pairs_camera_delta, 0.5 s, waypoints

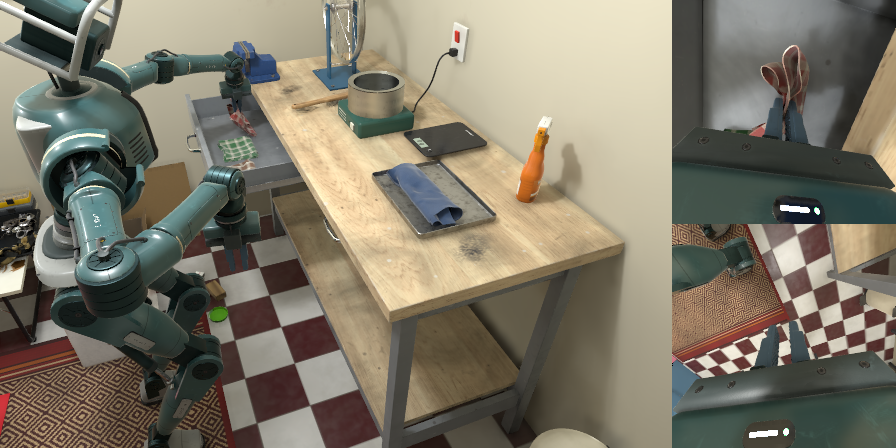R -211 86 1081, 1 79 61, 99 -11 13, 16. L -384 -446 1943, -8 63 77, 94 -21 27, 6. Base. Camera 1647, -1 -79 -61

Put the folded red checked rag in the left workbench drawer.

R: position x=+0 y=+0 z=+0 | L: position x=-31 y=+27 z=+7 rotation rx=-0.1 ry=+0.0 rz=-0.1 grip=+1 | base forward=+0 left=+0 turn_left=+0.0
